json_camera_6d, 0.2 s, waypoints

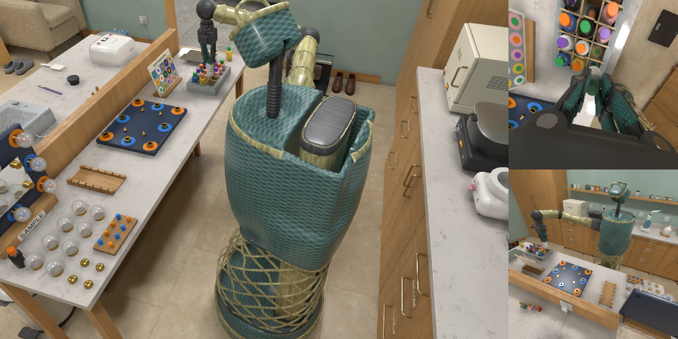R -219 -539 1725, -3 72 70, 96 21 -18, 18. Base. Camera 1015, 2 -71 -70
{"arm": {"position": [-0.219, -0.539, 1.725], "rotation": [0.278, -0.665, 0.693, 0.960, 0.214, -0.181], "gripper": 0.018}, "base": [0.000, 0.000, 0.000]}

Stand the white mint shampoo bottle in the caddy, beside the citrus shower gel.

{"arm": {"position": [-0.220, -0.529, 1.735], "rotation": [0.279, -0.665, 0.693, 0.960, 0.214, -0.181], "gripper": 0.011}, "base": [0.000, 0.000, 0.000]}
